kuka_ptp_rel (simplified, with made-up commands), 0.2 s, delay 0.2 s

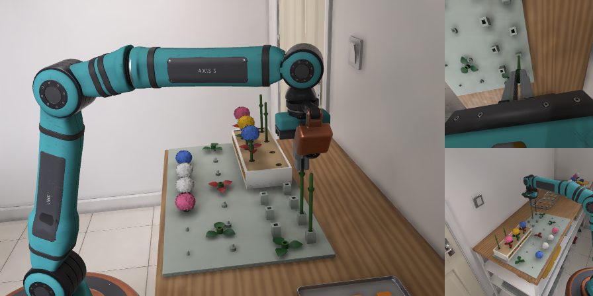R joints 13 11 79 0 89 73, 755 -164 167, 0 0 -100, 100 7 0, 7. Camera 572 -1054 595, 1 92 -39, 100 -3 -7

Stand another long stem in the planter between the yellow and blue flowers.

PTP_REL {A1 -0.12, A2 0.22, A3 -2.94, A4 0.00, A5 2.72, A6 0.12}
GRIP(4.0)
